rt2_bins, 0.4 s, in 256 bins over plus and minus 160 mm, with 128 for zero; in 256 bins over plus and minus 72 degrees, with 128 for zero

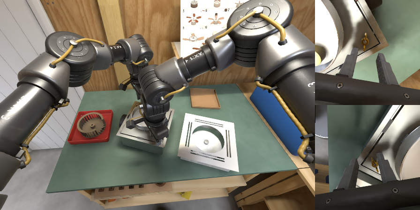R 426 8 132, 0 0 -100, 87 49 0, 37. L 647 85 132, 0 0 -100, 87 49 0, 37. Base. Head 0 47. Camera 129 -1 649, 68 0 -73, 0 -100 0

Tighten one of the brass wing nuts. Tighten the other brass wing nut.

0 140 120 123 128 128 128 170 116 136 123 128 128 128 170 128 128 128 128 128
